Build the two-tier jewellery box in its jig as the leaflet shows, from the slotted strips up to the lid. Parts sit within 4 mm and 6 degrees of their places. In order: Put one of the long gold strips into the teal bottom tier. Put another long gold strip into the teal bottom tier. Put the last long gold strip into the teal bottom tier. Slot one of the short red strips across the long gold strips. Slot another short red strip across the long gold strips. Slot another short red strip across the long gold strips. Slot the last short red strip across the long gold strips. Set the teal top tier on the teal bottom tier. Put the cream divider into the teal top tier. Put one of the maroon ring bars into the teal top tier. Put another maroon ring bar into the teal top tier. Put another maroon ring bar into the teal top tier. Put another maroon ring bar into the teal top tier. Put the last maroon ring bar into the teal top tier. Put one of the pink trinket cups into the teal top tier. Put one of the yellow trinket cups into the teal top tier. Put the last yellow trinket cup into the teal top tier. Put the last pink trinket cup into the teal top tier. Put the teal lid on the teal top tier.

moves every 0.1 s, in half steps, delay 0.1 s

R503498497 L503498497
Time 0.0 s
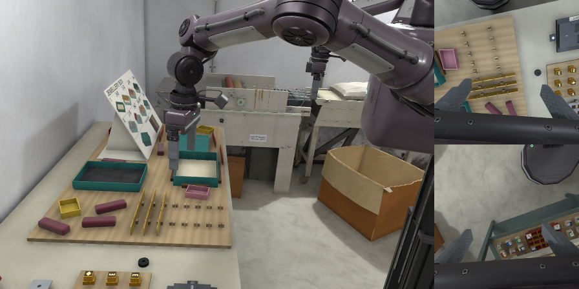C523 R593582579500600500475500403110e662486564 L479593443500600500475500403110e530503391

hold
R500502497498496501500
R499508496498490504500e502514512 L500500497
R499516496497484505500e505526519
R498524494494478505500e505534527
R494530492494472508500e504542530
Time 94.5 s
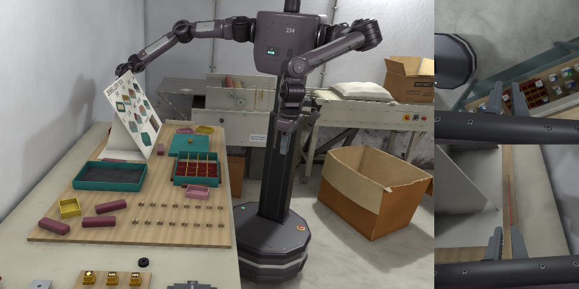C523 R384632649504571430400500495012e455541707 L560623530500600500451500413012e622522558

R498512450500504500500
R499512464
R502506480
R504502492
R503498497
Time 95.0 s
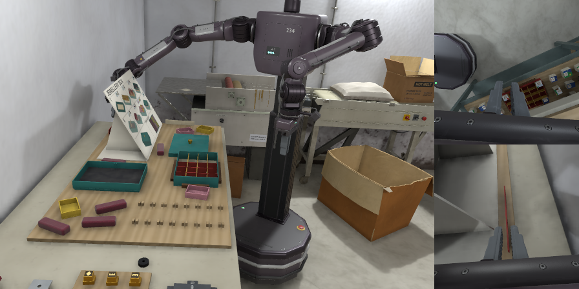C523 R383636637502571430400501498012e454546699 L561623529500600500451500413012e622522558

R503498500
hold
hold
R505514481
R506530464500500503500
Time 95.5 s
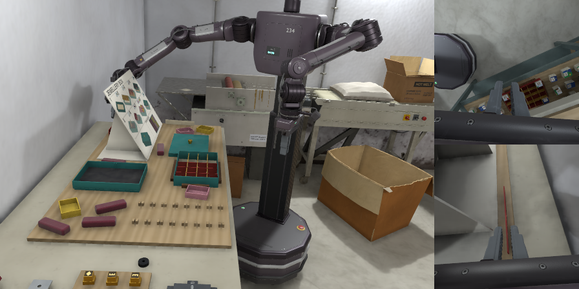C523 R382636636502571430400501498012e454546698 L561623530500600500451500413012e622522558

R508530462
R504520473500500500487
R505510488500500500500
R506502498
R504496502
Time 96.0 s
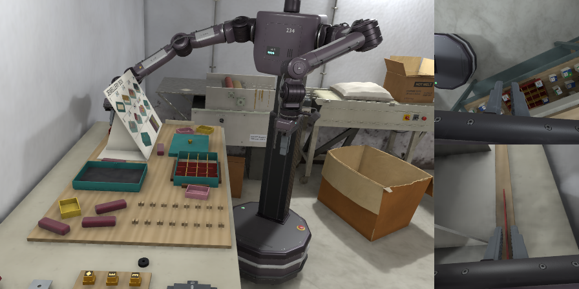C523 R383643628502571430400500498012e455555690 L561623529500600500451500413012e622522558

hold
hold
hold
hold
hold
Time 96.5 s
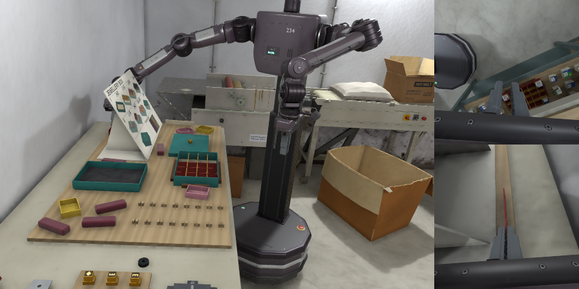C523 R383644628501571430400500498002e455555690 L561623530500600500451500413012e622522558

hold
R504486507
R504476517
R504460536
R503448554
R509444573
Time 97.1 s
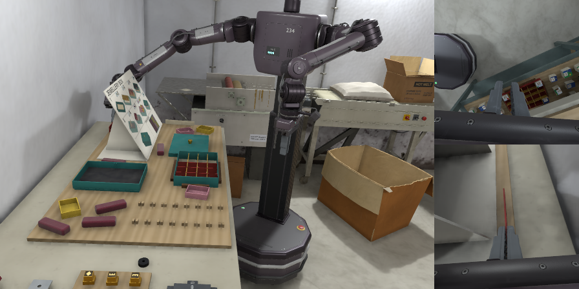C523 R382639632501571430400500498002e454549695 L560623529500600500451500413012e622522558

R516446585
R520454587
R522464580
R520474562
R515482540
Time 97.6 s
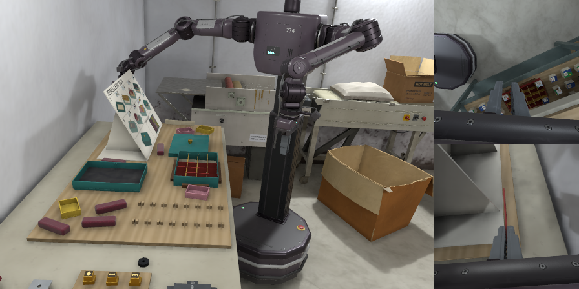C523 R386627654501571429400500498002e457536715 L561623530500600500451500413012e622522558

R510490518
hold
R503496500
hold
hold
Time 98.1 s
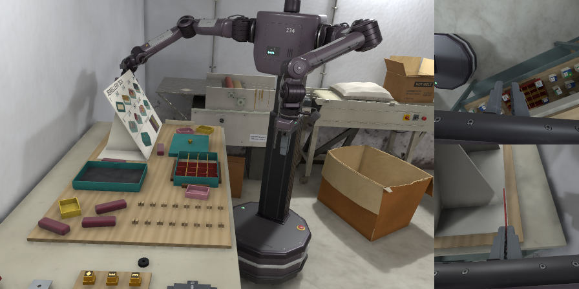C523 R387625660502571430400500498002e459535719 L561623529500600500451500413012e622522558

B501503496
B504509490
B507515483
B510520476
B512526469
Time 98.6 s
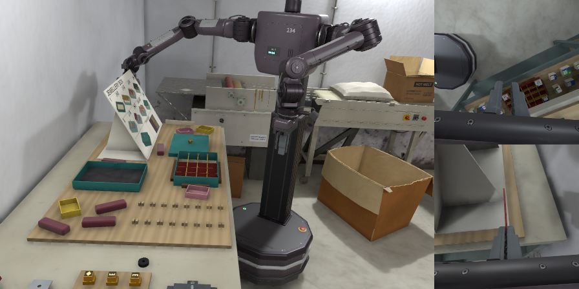C523 R389625663500571430400500501002e462535720 L558623528500600500448500414012e621522554

B515532462
B517536456
B520540451
B522544446
B524548441
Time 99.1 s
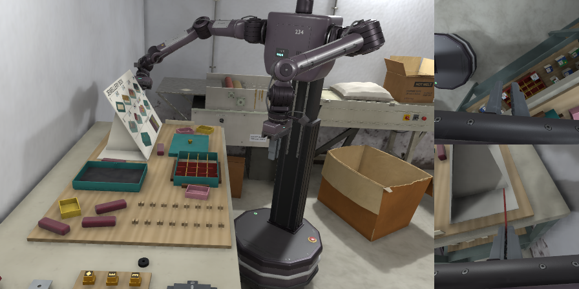C523 R401625676489571431401500516002e482535721 L547623516500600500436500423012e613522533

B526552437
B528555433
B530557429
B531559427
B532561425
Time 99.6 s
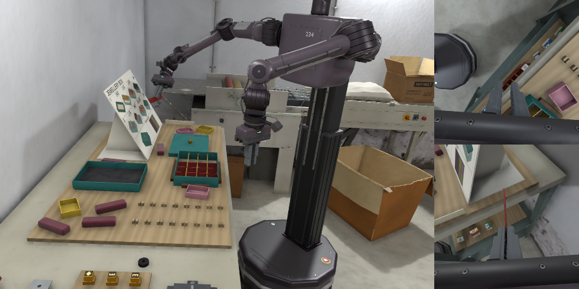C523 R423625693472571436408500540002e513535717 L526623502500600500419500442012e593522502

B532562423
B533563422
B533563422
B532562423
B532561425
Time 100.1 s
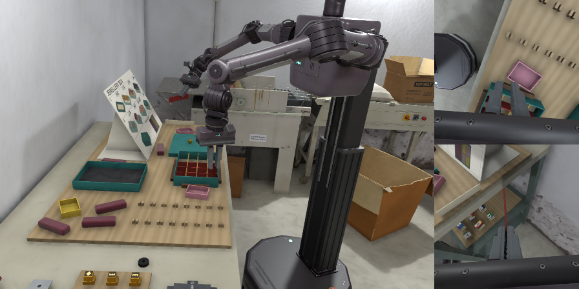C523 R455625706454571447425500566002e548535702 L496623493500600500405500469012e560522473

B531559427
B530558429
B528555432
B527552436
B524548440
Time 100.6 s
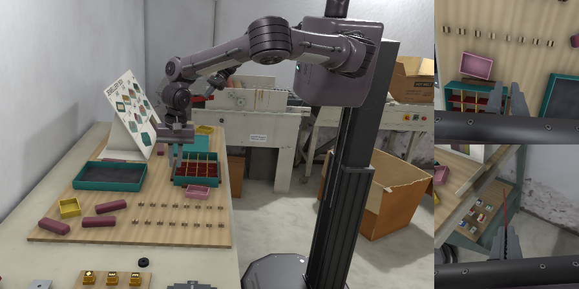C523 R487625708441571462446500584002e575535678 L467623493500600500400500496012e523522456

B522545445
B520541450
B518537456
B515532462
B512526468
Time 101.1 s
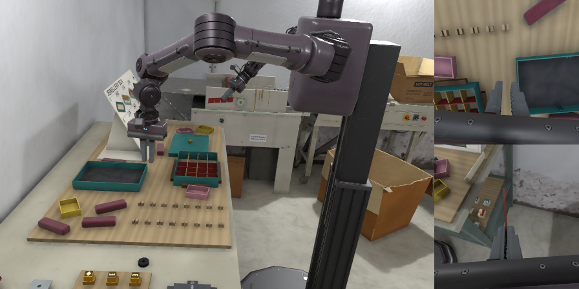C523 R510625705434571475464500593002e590535657 L446623498500600500401500517012e493522450

B510520475
B507515482
B504509489
hold
hold
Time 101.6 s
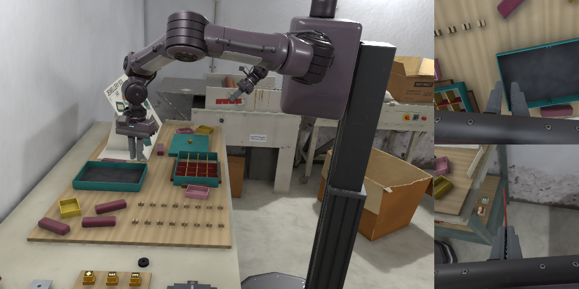C523 R520625702432571481473500596002e595535647 L437623501500600500403500526012e480522449

hold
hold
hold
hold
hold
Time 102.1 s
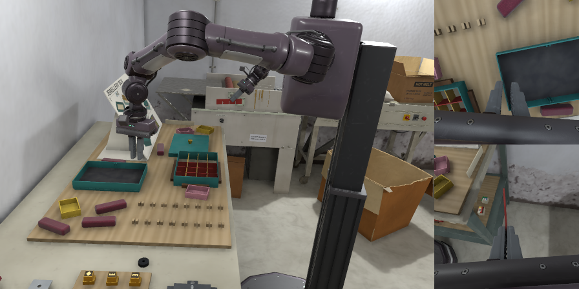C523 R520625702432571481473500596002e596535647 L437623502500600500403500526012e481522449

hold
hold
R478492492
R452486480500502500500
R435486453
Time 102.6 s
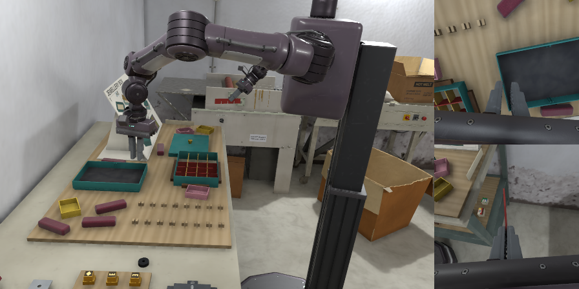C523 R518625702432571481473500596002e595535647 L437623501500600500403500526012e480522449

R430488425500504500500
R437488405
R446490394500504500500
R452494392500506500500
R455498389500506500500
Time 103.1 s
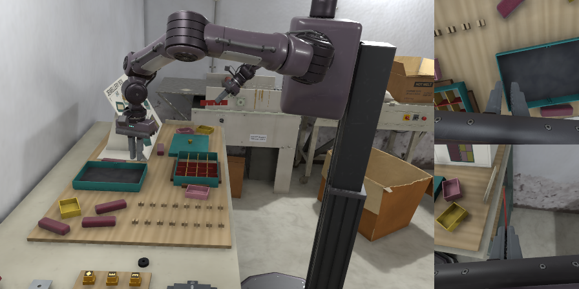C523 R498622678432571484477500597002e600535646 L437623501500600500403500526012e480522449

R460500385500504500500
R462498386500504500500
R466500383498506501500
R470502382498506501500
R473502382501506502500
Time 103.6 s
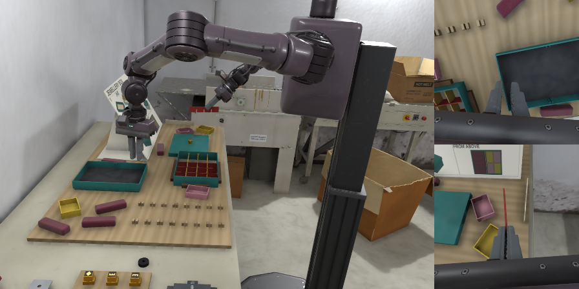C523 R487623646431571487482500598002e601534646 L437623501500600500403500526012e480522449

R476500383501506502500
R476502383500506500500
R478504383500506500500
R481504380500506500500e422506510
R484504381500506500500
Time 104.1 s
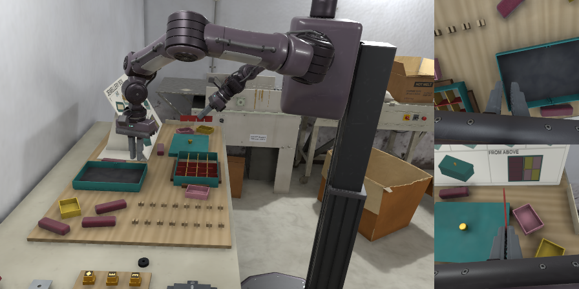C523 R480624614430571492488500599002e591536648 L437623501500600500403500526012e480522449

R486502382500506500500
R490508381500506500500
R493508381500506500500
R497506380500504500500
R504508380500504500500e386530457
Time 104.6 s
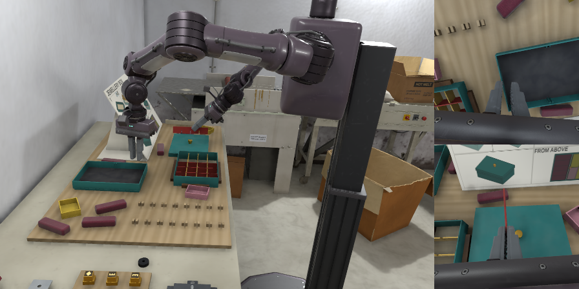C523 R477626581430571496494500600002e565540647 L437623501500600500403500526012e480522449

R511510382500504500500e393538446
R522514388500504500500e413552442
R532514398e440564443
R543512426e460544455
R544512456
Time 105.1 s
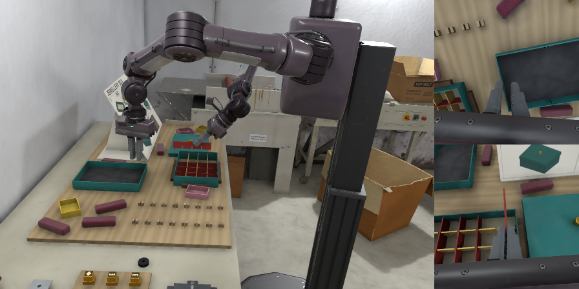C523 R481629553430571498497500600002e539553633 L437623501500600500403500526012e480522449

R529512481
R510510497
R501506502
hold
hold
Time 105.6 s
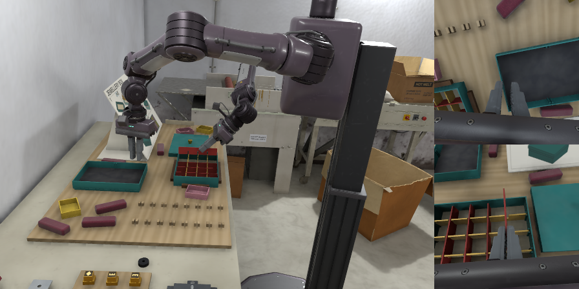C523 R487632547430571498497500600002e534554628 L437623501500600500403500526012e480522449

hold
hold
R503500500501502502500
R503502503
R503504503500500500500
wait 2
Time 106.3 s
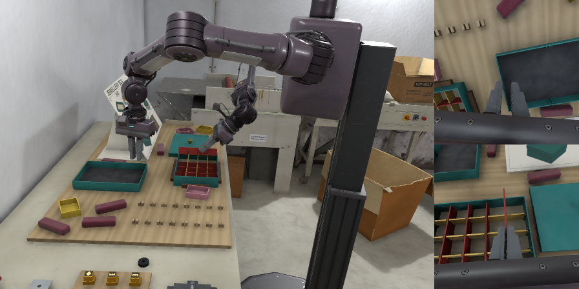C523 R487633547430571499498500600002e534554628 L437623501500600500403500526012e480522449

R504498499
hold
R503500500
R503502500
R503504500
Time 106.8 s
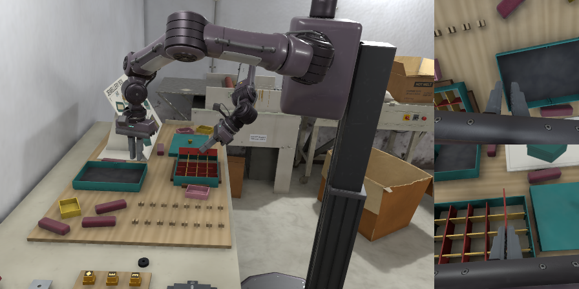C523 R487633547430571499498500600002e534553628 L437623501500600500403500526012e480522449

R502506499
R502510499
R503510500
R503510500
R503510500
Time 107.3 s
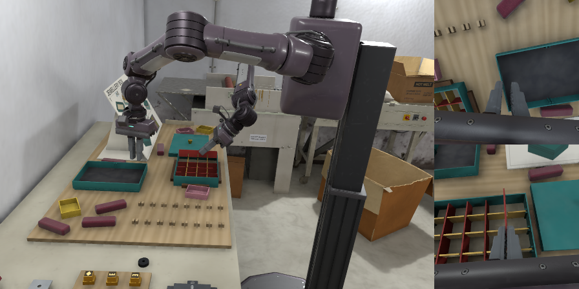C523 R487635547430571499498500600002e532553626 L437623501500600500403500526012e480522449

R503510500
R503510500
R503510500
R503510500
R501510502
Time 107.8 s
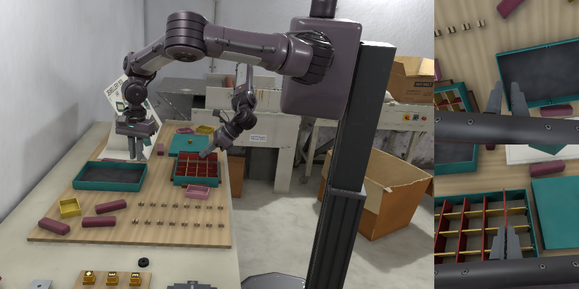C523 R487638547430571499498500600002e529552624 L437623501500600500403500526012e480522449

R501510502
R503510500
R504510499
R503510500
R503510500
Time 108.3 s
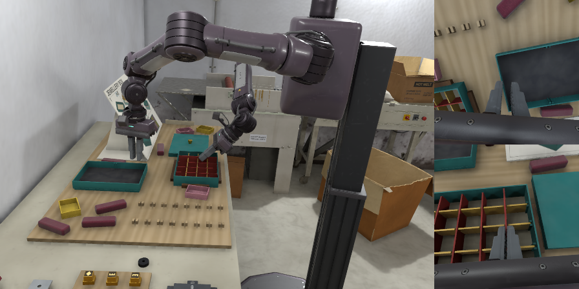C523 R487641547430571499498500600002e527551622 L437623501500600500403500526012e480522449

R503506500
R503502500
hold
hold
R503500500500498500510
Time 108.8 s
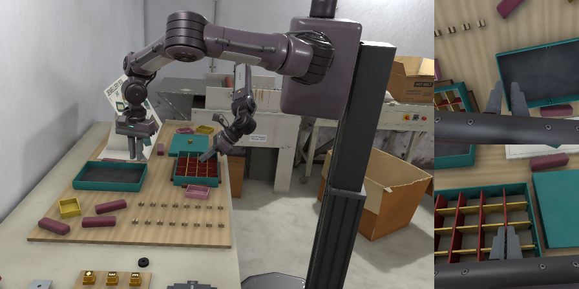C523 R487643547430571499498500600002e526551621 L437623501500600500403500526012e480522449

R503500500500498500508
hold
hold
R500490500 L504496502500506500500
R502466499 L505490509500524500500
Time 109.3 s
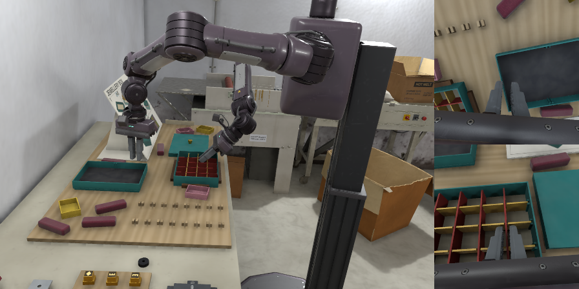C523 R487643547430571498497500600009e526551621 L437623501500600500404500526012e480522449

R503444503499502498500 L506486513500540500500
R504432515499502496500 L506486516500548500500
R505426522499500496503e574530548 L507486518500552500500
R504428546501500494500e573520541 L507486518500558500500
R501432577502500493500e578498544 L507488518500566500500
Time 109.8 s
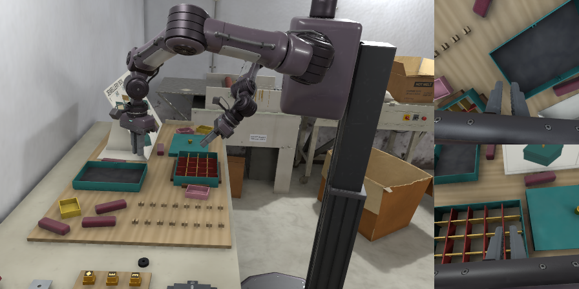C523 R487626550432573497497501600009e540556632 L438620505500600500423500564012e480518452

R499448602502502490500e580466553 L506490516501570502500e500496518
R498464613501502489500 L505492519501574502500e498498517
R498480616501502486500 L507494518500574500500e498498523
R496492618500502484500 L508496519500572500500e497504521
R493500617500502484500 L506500516500572500500
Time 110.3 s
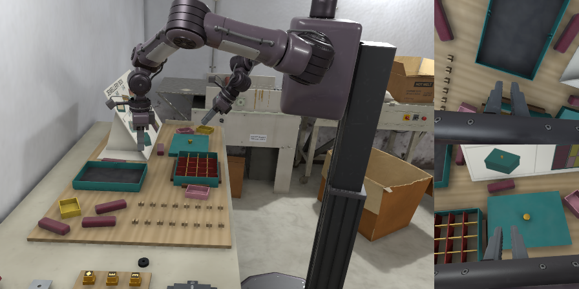C523 R487616580441581499499500600012e564547645 L439618511500600500481500598012e481515456

R490506617501502486500 L504506515500574500500e497506521
R489512615501502486500 L503508513500574500500e497508518
R486516615499502486500 L506512511500572500500e498504517
R482518613499500486500 L505516509500572500500e497512513
R481520612501500486500 L504516507500574500500e496518514
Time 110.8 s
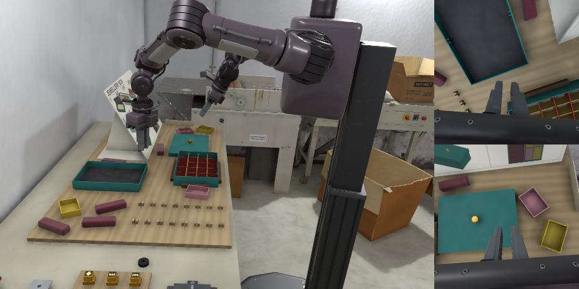C523 R484618610452588500500500600012e580539648 L440620515500600500543500590012e480516460

R476524608501502486500 L504518505500572500500e496518511
R469528606501502486500 L503520503503572500500e497512513
R462530604500502487500 L504524502502574499500e496520511
R452530599501502489500 L503524500500572500500e496522514
R441530588502502490500 L503526500500564500500e496526511
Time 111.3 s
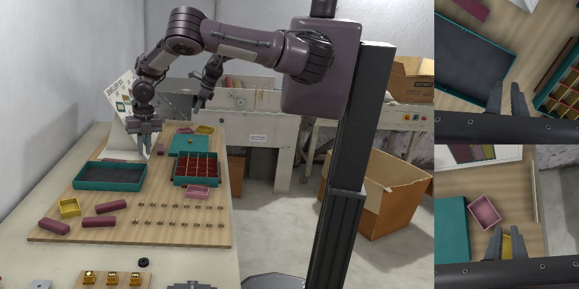C523 R474627644465594500501501600012e572540648 L441626517500600500594500534012e479520462

R429532571501502492500 L502530499500550500500
R429526549501502494500e389510457 L502526496500532500500
R437514524e403506455 L503516497
R458506509e432506465 L503506497501502502500
R486508499503500500500
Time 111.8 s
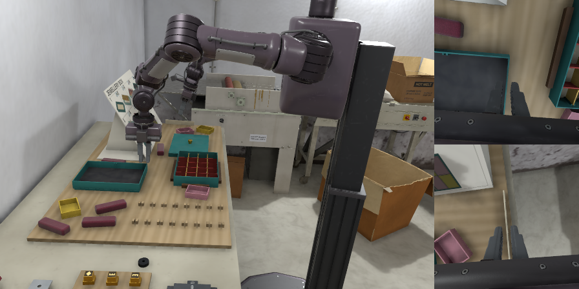C523 R455634659471596499502501600012e546544639 L440633517500600500600500502012e478524464

R500504500
hold
hold
R502498496
hold
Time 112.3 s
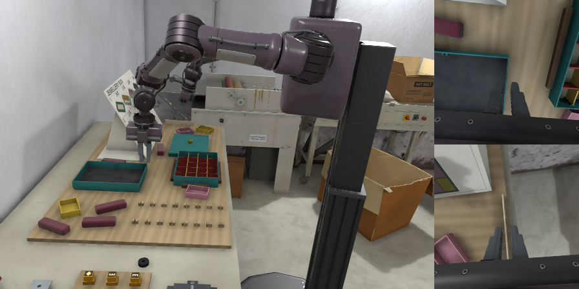C523 R455636659471596500502500600012e543544637 L441633517500600500600500502012e479524464

hold
hold
R503494495 L502498496
hold
R503496495
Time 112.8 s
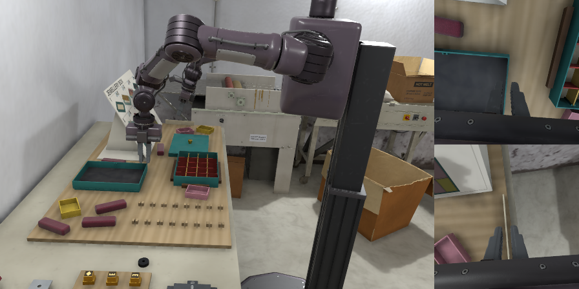C523 R455635659470596500502500600012e543544637 L441633517500600500600500502012e479524464

hold
hold
L505530496
L505558496e497556513
L505554496
L502534496500500500487
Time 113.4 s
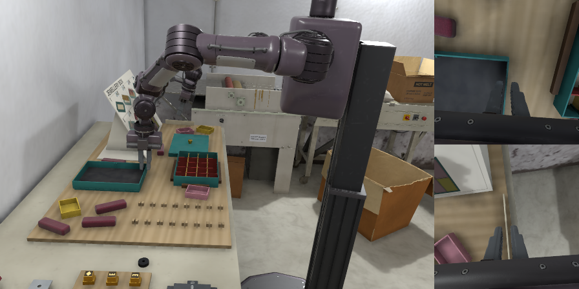C523 R455635659471596500502500600012e544544638 L441641517500600500600500502012e478530465

L503516497
L503504497
hold
hold
hold
